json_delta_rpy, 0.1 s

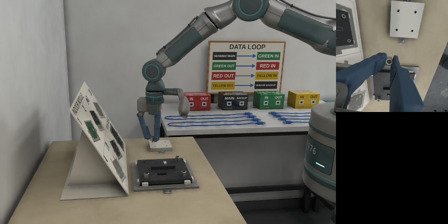R 674 -224 79, -1 0 -100, -97 25 1, 14. Base. Camera 822 932 498, -16 -95 -27, -99 16 2

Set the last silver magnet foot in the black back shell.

{"arm": {"position": {"x": 6.2, "y": 13.1, "z": -0.3}, "rotation": {"roll": 0.1, "pitch": 0.2, "yaw": 10.9}, "grip": 0.12}}
